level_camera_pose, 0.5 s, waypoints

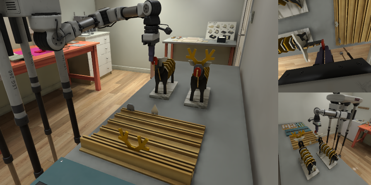R 56 226 899, 0 100 -1, -36 -1 -93, 5. Base. Camera 493, -1 41 91, 100 2 0
R514557475500600499464499407005 B500500500

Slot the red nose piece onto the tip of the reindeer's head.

R514556475500600500464500407000
